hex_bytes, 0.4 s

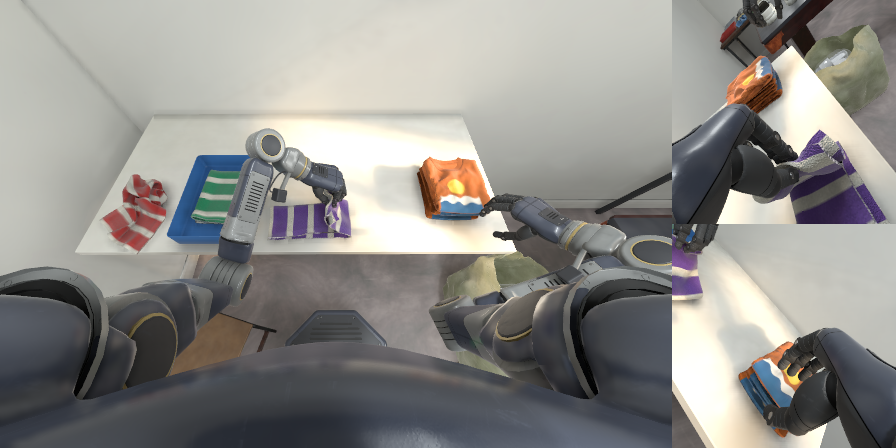R 387 489 262, -19 93 32, -46 -37 81, 44, tips 15 17 125, 21 76 125, 4 76 126, -13 77 122, -28 79 109. L -9 530 351, 14 99 0, -99 14 0, 4, tips 14 -32 126, 22 -50 125, 5 -53 127, -12 -48 122, -28 -49 109. Base. Head 0 62. Camera 666, 0 88 47, 100 0 0

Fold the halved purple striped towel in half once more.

8008008008008008008958008008008008008008008008008008008008008008007FA9F47C589C8057FAFFF800800800800800800800800800800800800800800800800800800800800
